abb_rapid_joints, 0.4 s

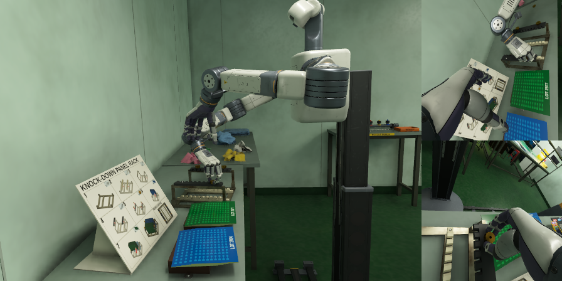R joints 65 9 -90 61 108 -77 -96, 480 36 950, 0 -1 -100, -79 62 -1, 17, tips 15 31 124, 24 63 125, 5 63 125, -10 41 63, -21 40 56. L joints 55 77 -51 116 96 -61 -17, 477 294 1174, 0 -1 -100, -64 77 -1, 96, tips 15 12 123, 21 -106 124, 4 -106 125, -13 -107 122, -28 -104 102. Torso joints 873. Base. Camera 357 1312 1336, 10 -98 -16, -99 -9 -5
T_ROB_R: MoveAbsJ [65.5,8.5,-89.7,60.9,107.6,-77.1,-95.9], vmax, fine, tool0;
T_ROB_R: g_MoveTo 17.4;
T_ROB_R: Set_thumb [15.1,30.5,123.5];
T_ROB_R: Set_index [23.7,63.1,124.9];
T_ROB_R: Set_middle [4.9,62.9,124.6];
T_ROB_R: Set_ring [-10.0,40.6,62.8];
T_ROB_R: Set_little [-21.0,39.7,56.2];
T_ROB_L: MoveAbsJ [54.8,77.4,-51.3,115.6,95.6,-60.9,-16.8], vmax, fine, tool0;
T_ROB_L: g_MoveTo 96.0;
T_ROB_L: Set_thumb [15.1,12.0,123.1];
T_ROB_L: Set_index [21.1,-105.7,124.2];
T_ROB_L: Set_middle [4.0,-106.2,125.3];
T_ROB_L: Set_ring [-12.5,-106.9,121.6];
T_ROB_L: Set_little [-28.1,-104.4,102.2];
Set_torso [872.7];
Set_base [0.0,0.0,0.0];

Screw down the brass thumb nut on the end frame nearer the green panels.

T_ROB_R: MoveAbsJ [64.6,22.8,-93.4,84.9,90.6,-44.5,-40.0], vmax, fine, tool0;
T_ROB_R: g_MoveTo 2.2;
T_ROB_R: Set_thumb [16.9,52.5,115.6];
T_ROB_R: Set_index [22.0,51.4,121.7];
T_ROB_R: Set_middle [6.0,51.8,120.6];
T_ROB_R: Set_ring [-9.9,40.6,58.9];
T_ROB_R: Set_little [-20.9,39.7,52.9];
T_ROB_L: MoveAbsJ [54.8,77.4,-51.3,115.5,95.6,-61.0,-16.9], vmax, fine, tool0;
